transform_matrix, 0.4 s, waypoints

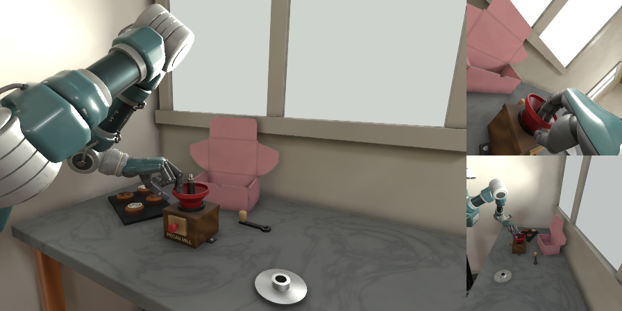R 440 -111 135, 34 -39 -86, 62 -59 51, 20, tips 15 30 124, 24 64 125, 6 64 125, -10 41 64, -21 39 59. Base. Camera -106 -576 398, 87 44 -23, 46 -89 1
matrix: 0.707 0.621 0.339 0.440 0.706 -0.594 -0.386 -0.111 -0.039 0.512 -0.858 0.135; gripper: 0.020; thumb: 0.015 0.030 0.124; index: 0.024 0.064 0.125; middle: 0.006 0.064 0.125; ring: -0.010 0.041 0.064; little: -0.021 0.039 0.059
base: 0.000 0.000 0.000

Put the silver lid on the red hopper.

matrix: 0.707 0.620 0.340 0.442 0.706 -0.597 -0.381 -0.124 -0.033 0.509 -0.860 0.190; gripper: 0.057; thumb: 0.015 0.010 0.124; index: 0.024 0.084 0.125; middle: 0.006 0.084 0.125; ring: -0.010 0.040 0.066; little: -0.021 0.039 0.060
